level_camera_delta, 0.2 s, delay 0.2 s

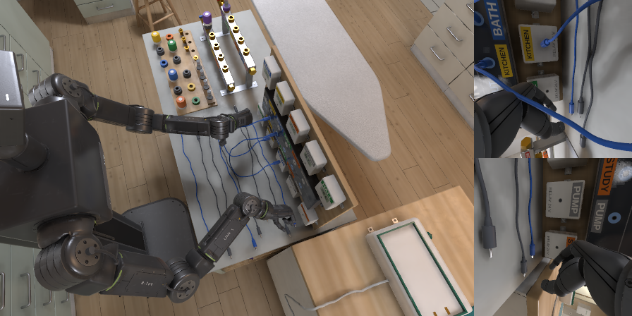R 182 976 169, 42 67 -61, 83 0 56, 12, tips 13 22 105, 13 57 105, 6 36 62, -8 34 55, -18 33 50. L 30 980 620, -5 67 74, -100 -1 -5, 12, tips 13 -22 104, 12 -56 105, 6 -37 62, -8 -34 55, -18 -33 50. Base. Camera 1046, 0 92 40, 100 0 0

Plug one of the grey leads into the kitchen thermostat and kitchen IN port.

R501507501500501500501t500500500i500500500m500500500l500500500 L502504495500499500501t500501500i500500500m500500500r500500500l500500500 B500500500
